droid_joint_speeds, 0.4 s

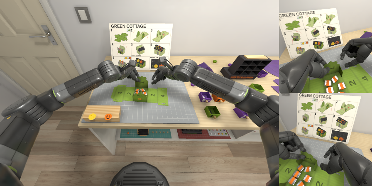R joints 73 42 -72 101 52 -55 79, 572 -82 70, 5 53 -85, 100 -9 0, 10, tips 15 29 125, 15 65 125, 6 43 74, -10 40 66, -22 40 59. L joints 70 32 -68 99 45 -55 75, 571 4 77, 6 -54 -84, -99 4 -10, 0, tips 16 -40 124, 17 -51 126, 7 -45 63, -10 -43 56, -22 -41 51. Torso joints 257. Base. Head 0 45. Camera 108 -1 493, 65 0 -76, 0 -100 0

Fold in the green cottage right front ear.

[0.00, 0.01, 0.01, 0.00, 0.02, 0.00, -0.02, 0.90, 0.000, 0.000, 0.000, 0.000, 0.000, 0.000, 0.000, 0.000, 0.000, 0.000, 0.000, 0.000, 0.000, 0.000, 0.000, -0.02, 0.01, 0.00, 0.03, -0.05, 0.02, 0.02, 1.00, 0.000, 0.000, 0.000, 0.000, 0.000, 0.000, 0.000, 0.000, 0.000, 0.000, 0.000, 0.000, 0.000, 0.000, 0.000, 0.000, 0.000, 0.000, 0.000, 0.00, 0.00]
